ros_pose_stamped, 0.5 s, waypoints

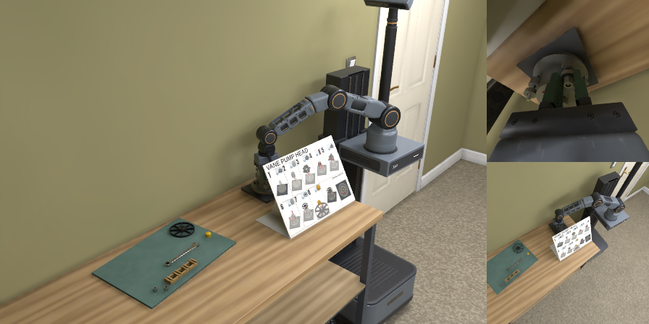R -110 -583 110, 0 0 -100, -32 -95 0, 21. Base. Camera 1288 -1881 1097, -69 58 -43, 65 76 -2
pose: {position: {x: -0.1099, y: -0.5832, z: 0.1104}, orientation: {x: 0.987, y: -0.160, z: 0.000, w: 0.002}}
gripper: {position: 0.0212}
base: {forward: 0.0000, left: 0.0000, turn_left: 0.000}

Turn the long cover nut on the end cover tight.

pose: {position: {x: -0.1104, y: -0.5827, z: 0.1102}, orientation: {x: 0.931, y: 0.366, z: 0.001, w: 0.002}}
